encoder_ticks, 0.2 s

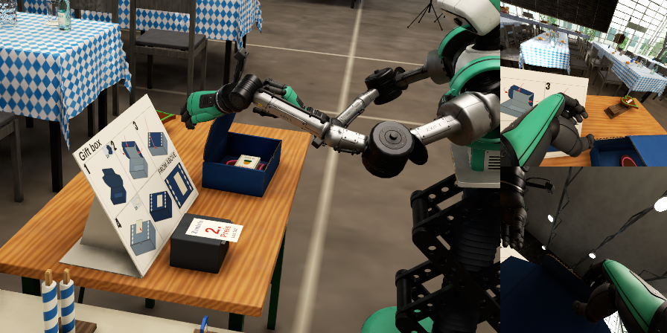R joints 64 27 -86 95 -64 -71 103, 621 1 224, 99 3 -16, 16 12 98, 38, tips 15 23 124, 20 77 124, 5 76 125, -12 75 120, -28 72 109. L joints 73 41 -45 65 88 -53 32, 714 217 248, 10 -76 -64, -99 -15 1, 31, tips 15 -24 124, 21 -71 126, 4 -70 125, -12 -71 122, -27 -73 109. Torso joints 233. Base. Camera 337 1752 811, 15 -90 -40, -98 -19 8
2779,2353,1064,3133,1322,1235,3223,38,15,23,124,20,77,124,5,76,125,-12,75,120,-28,72,109,2878,2518,1536,2783,3049,1446,2415,31,15,-24,124,21,-71,126,4,-70,125,-12,-71,122,-27,-73,109,233,0,0,2048

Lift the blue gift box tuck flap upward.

2782,2442,1078,3233,1400,1254,3238,36,15,23,125,20,74,124,4,72,126,-12,72,121,-27,73,109,2877,2517,1536,2782,3049,1447,2414,32,15,-24,124,21,-70,125,4,-70,125,-12,-72,122,-27,-73,109,234,0,0,2048
